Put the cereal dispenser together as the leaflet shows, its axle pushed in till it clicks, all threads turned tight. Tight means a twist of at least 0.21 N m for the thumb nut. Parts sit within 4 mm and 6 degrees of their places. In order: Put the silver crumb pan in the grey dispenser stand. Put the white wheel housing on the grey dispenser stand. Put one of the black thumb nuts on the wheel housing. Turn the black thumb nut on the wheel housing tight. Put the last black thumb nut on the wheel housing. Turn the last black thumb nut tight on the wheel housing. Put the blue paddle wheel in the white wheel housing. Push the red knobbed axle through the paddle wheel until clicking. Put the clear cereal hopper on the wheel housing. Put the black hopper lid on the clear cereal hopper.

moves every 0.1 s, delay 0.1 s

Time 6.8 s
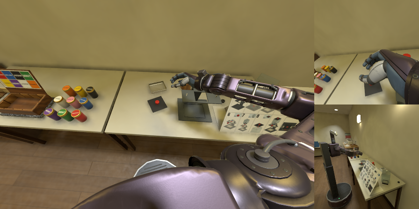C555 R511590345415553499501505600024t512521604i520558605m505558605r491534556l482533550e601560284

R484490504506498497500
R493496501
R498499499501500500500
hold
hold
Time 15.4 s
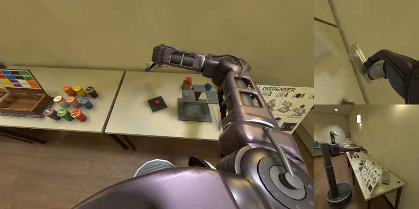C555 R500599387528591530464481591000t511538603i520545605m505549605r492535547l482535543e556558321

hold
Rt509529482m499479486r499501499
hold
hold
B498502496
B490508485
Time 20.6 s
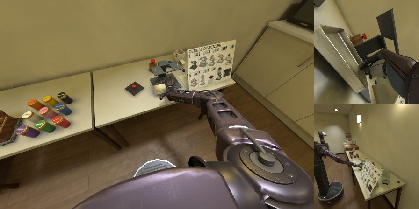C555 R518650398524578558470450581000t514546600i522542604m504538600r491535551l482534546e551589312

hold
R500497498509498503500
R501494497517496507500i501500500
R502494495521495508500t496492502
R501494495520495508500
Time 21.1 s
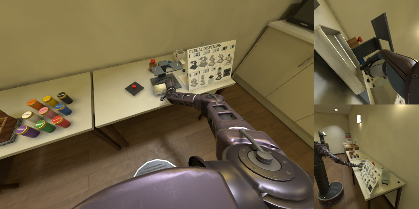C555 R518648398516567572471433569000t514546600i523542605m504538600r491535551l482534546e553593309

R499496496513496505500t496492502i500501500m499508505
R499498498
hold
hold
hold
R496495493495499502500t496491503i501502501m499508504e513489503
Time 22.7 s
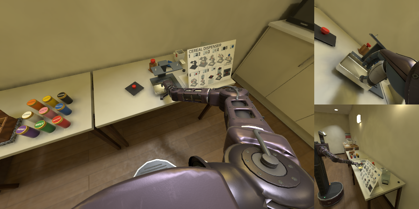C555 R508643382488590541474457587026t511520604i521558605m505558605r492534556l482533550e567581310

hold
Rt501501500i499500500
R500504499
R500510499
R500515499e494507500
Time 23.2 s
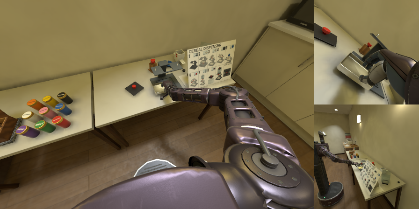C555 R508645382488590541474457587025t512521604i520558605m505558605r492534556l482533550e567582309

R500515499
R499513499
R499512499
R500509499
hold
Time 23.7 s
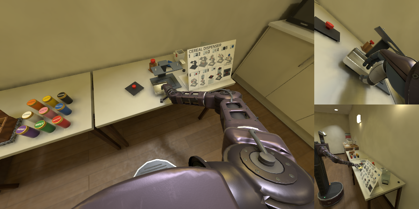C555 R508652382488590541474457587025t512521604i520558605m505558605r492534556l482533550e564586309

hold
hold
Rt501503500i500496500m501495500
R499499500
Ri500496500
R499499499500499500500t500503501i500496500m500495500
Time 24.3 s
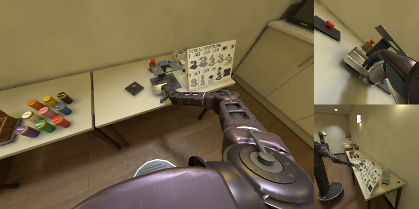C555 R508652383488590541474457587018t513523604i520554605m506553605r492534556l482533550e564586309

R499500499500500500500i500496500m500495500
Rt500503500i500496500m500495500
Rt500505500i500495500m500495500
R500499499500499500500t500505500i500495500m500495500
R500499499500500500500t500505500i500495500m500495500
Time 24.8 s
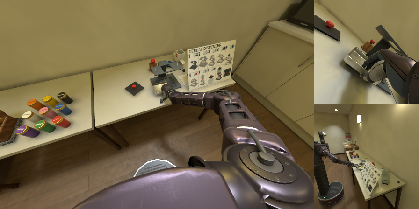C555 R508652383488590541474457587006t513528605i520548605m506547605r492534556l482533550e564586309

R500499499500501500500t500505500i500495500m500499500
Rt500505500i500495500
R499498499t501514495i498494497m499493496r500500499l500500499
R499494499500499500500t503527486i496488493m498485491r500500497l500500498
R500489500t506536477i495483490m498480488l501500498
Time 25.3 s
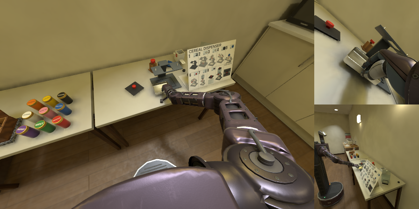C555 R508651382488591541474458587000t512533604i519544605m506545605r492534555l482533549e564586309

R502486503t506533479l501500498
R504486507i497481490m498480487r500500498l501501498
R508491512500498500500t505531481r500500498
R511495517500497500500r500500498l500500498
R513498519
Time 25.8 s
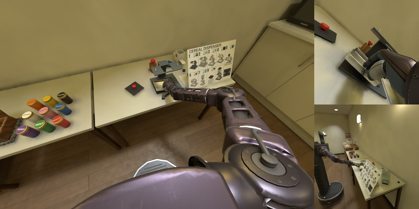C555 R511647387487591540472458586000t513535603i519545605m505544605r492534551l483534546e565582310

R512499519501498500500r500500498l500500498
R511500519501497500500
R511503518
R510505515500498500500r500501498l500501499
R508506510
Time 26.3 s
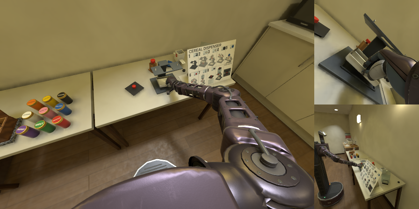C555 R517648397485591539469458585000t513535603i519545605m505544605r492534549l482534544e561584311

R504503505
hold
hold
Rt504531481r500501499l500501499
hold
R499500499502498498500
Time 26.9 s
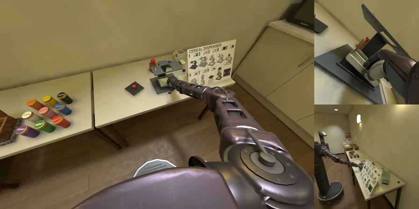C555 R518649399485591539468458585000t513535603i519545605m505544605r492535548l482535543e559586311

R498502498505495496500
R498504498506494495500
R499505498505496497500
R500505498503498498500
R499505498
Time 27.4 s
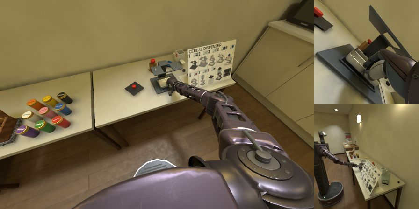C555 R518652399487589544460454580000t513535603i519545605m505544605r492535547l482535543e558592308

R499504499
R499504499
R500503499
R499498499
R499498499t503530482m498480486r499501500
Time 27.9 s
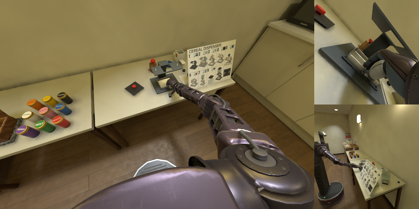C555 R518654399487588545460454579000t513535603i519545605m505544605r492535547l482535543e556594308

hold
hold
hold
hold
Rt502525486i497484492m498483489
R500499499500501501500t500510496i499494498m499493497
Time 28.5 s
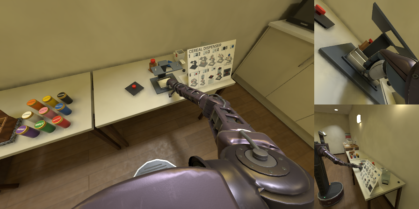C555 R518653399487589545460454579000t513535603i519545605m505544605r491536547l482535543e556593307

R500499499500500500500t500499500i500501500m500501500
R500499498500499499500t500497500i500503500m500503500
Rt500495500i500505500m500505500
R499498499500500500500t500488501i500511500m500512499r500500502l500500502
R499493499t500485501i501511500m500512499r500498505l500498504
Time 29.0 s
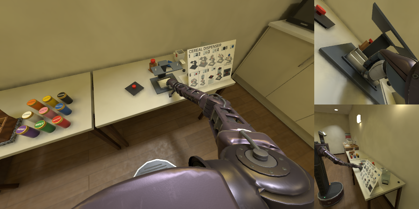C555 R518653399487589544459455579004t513532603i519549605m505548606r491536547l482535543e557593308

R500486498t500485502i501506500m500507500r500499503l501497504
R503480492t500494501r500498505l501498504
R505477483t500501500m500499500r500499504l500500502
R510480471l500500502
R513483463t500503500
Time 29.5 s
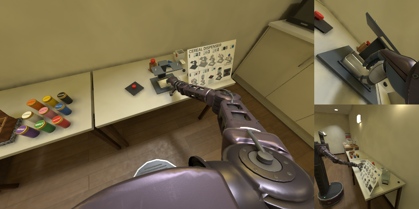C555 R520645394488589545460454579025t513520604i520557605m505557605r491534554l482533548e569583307

R514484459r500500501l501500501
R513482460l501500501
R510473470e530475485
R506464481l500500501
R502458491
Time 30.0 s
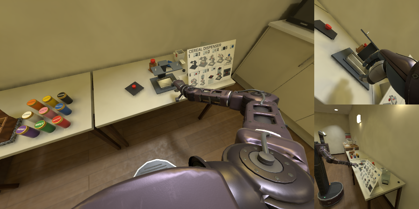C555 R526634377488589545460454579023t513522605i520557605m505557605r491534555l482533550e586572299

R500455497
R499453500
R499453500
R499453500
R499454499e507475496
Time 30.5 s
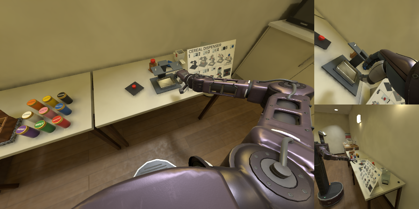C555 R527611375487589544460455579023t513522605i520557605m505557605r491534555l482533550e591559297

R499454499
R499454500
R499454500
R499456499
R499462499
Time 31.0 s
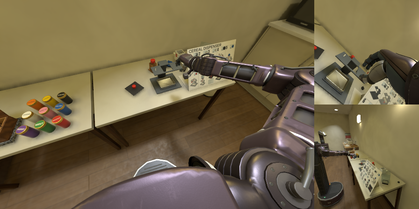C555 R527588376487589544460455579023t513522605i520557605m505557605r491534555l482533550e594549295

R499471499
R499484500
hold
hold
R499500499
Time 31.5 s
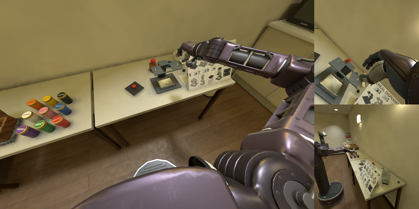C555 R527578376487589544460455579023t513522605i520557605m505557605r491534555l482533550e594546295

hold
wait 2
B501497502
B502492505
B504486509
B505480512
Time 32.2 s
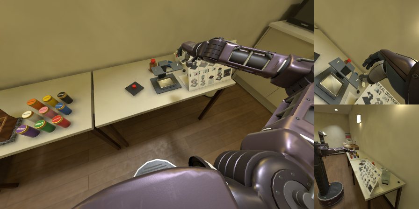C555 R527578376487589544460454579023t513522605i520557605m505557605r491534555l482533550e595546296

B507474516
B508469519
B510465522
B511461525
B513456528
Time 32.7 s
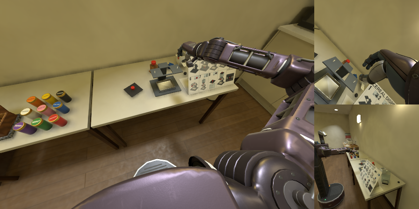C555 R527578376487589544460454579023t513522605i520557605m505557605r491534555l482533550e595546297

B514452531
B515448533
B515446534
B516444535
B517441537
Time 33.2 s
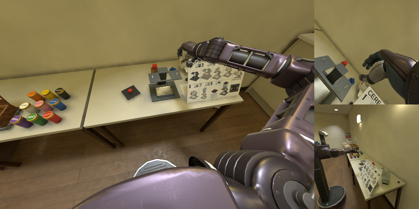C555 R527578376487589544460455579023t513522605i520557605m505557605r491534555l482533550e596546298

B517440538
B518438540
B518440539
B518440538
B518440537
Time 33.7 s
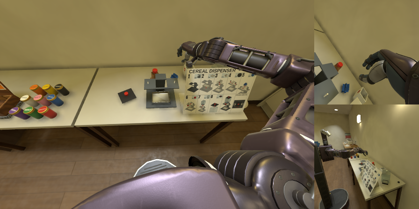C555 R527578376487589544460455579023t513522605i520557605m505557605r491534555l482533550e595546298

B517441537
B517443536
B516446535
B515448533
B513452531
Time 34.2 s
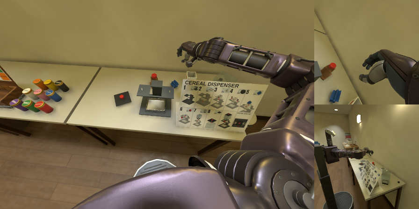C555 R526578375487589544460455579023t513522605i520557605m505557605r491534555l482533550e595546297

B513455529
B512459526
B510463523
B508469519
B507474516
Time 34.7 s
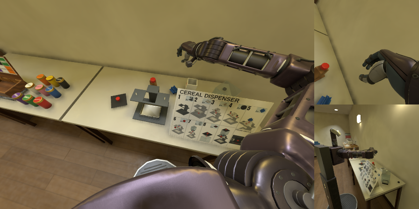C556 R526578375487589544460455579023t513522605i520557605m505557605r491534555l482533550e594546296

B506479513
B504485510
B502491506
hold
hold
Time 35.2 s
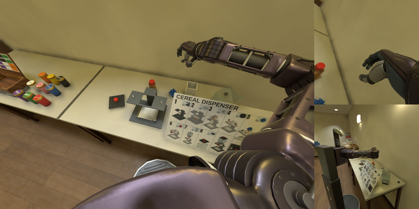C556 R526578375487589544460455579023t513522605i520557605m505557605r491534555l482533550e593546294

hold
hold
hold
hold
hold
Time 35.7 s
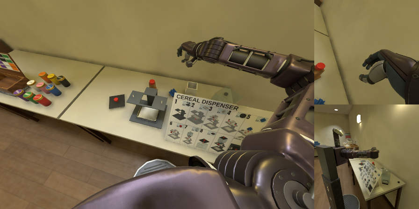C555 R527578376487589544460455579023t513522605i520557605m505557605r491534555l482533550e594546295

hold
R504507501498504499500t500488500i500512500m500512500
R510517503495509497500t500476500i500523500m500524500
R518529505491514496500t500470499i500528500m500530501
R523536506489518494500t500477498m500523500
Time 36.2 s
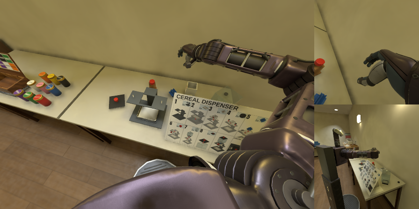C555 R531585377495592539468461586063t513502605i520578606m505577606r491534555l482533550e593548296

R526541508487521493500
R527544508486522493500i500504499
R528546509486523493500e484507518
R528545509487523493500t500499500i500503499e480506520
R528543508487522493500
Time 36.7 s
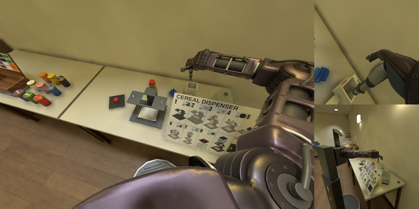C555 R546608381516598513501486599081t512490603i520589604m505590606r491534555l482533550e585551304

R526539508488520493500
R520531506491516495500
R513522503494511496500
R507511501497506498500
hold
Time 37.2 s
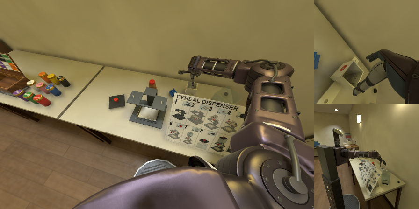C556 R556622383525597494526500597081t512489603i520589604m505590606r491534555l482533550e577556311

hold
R499499499500500500500
hold
hold
R500509498
R501520498
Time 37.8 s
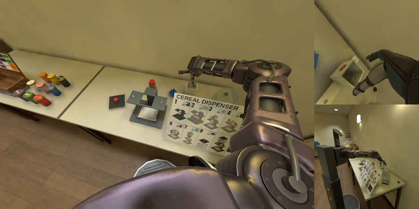C555 R556624383525597493526500597081t512489603i520589604m505590606r491534555l482533550e576556311

R502527498
R501528499
R501523499
R501516499e494507504
R500511499
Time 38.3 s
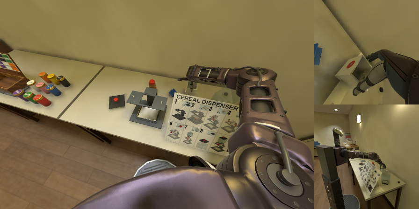C555 R557636383525597493526500597081t512489603i520589604m505590606r491534555l482533550e574562312

R500509499
hold
R500501499
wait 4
R499500498
hold
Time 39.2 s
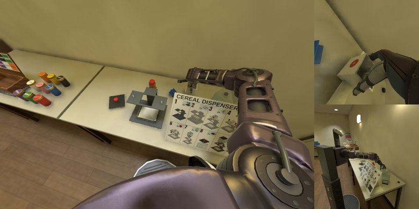C555 R558639383525597493526500597081t512489603i520589604m505590606r491534555l482533550e573563312

hold
hold
R500499499500501499500t500505501i500495501m500495500
hold
R499499499500500500500t500504501i500494501
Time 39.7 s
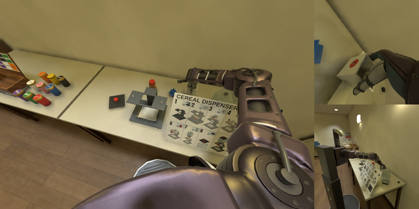C555 R558639383526596493527500596080t512493604i520585605m505586606r491534555l482533550e573563312

R499499499500499500500t500507501i500495500m500496500
R499499499500500500500t500506500i500495500m500496500
Rt500501500i499500500m500496500
Rt500498500i500502500m500496500
R499498499500499500500m500496500
R500499499500500500500m500495500
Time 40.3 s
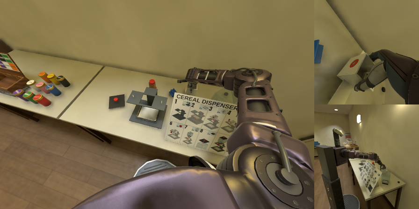C555 R558639383525596493527500596074t512495604i520583605m505580606r491534555l482533550e573563312

R500499498501501500500t500507501i500497501m500498500
Rt501525501i499489501m500491499r500500498l500500498
R499498499500500500500t502540498i499481501m500483498l501500498
R499493499t502542495i499479500m500479496r500500497
R499487499500499500500t502540494i499479500m499477496l501501498
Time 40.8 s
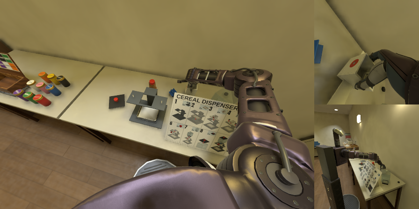C555 R558639382525597493527500596065t513501605i520579606m506579605r491534554l482533548e573563312

R499481499r500500498
R500477499m499477496r500500498l500500498
R500475499r500500498l500500498
R499477499
R499485499r500500498l500500498
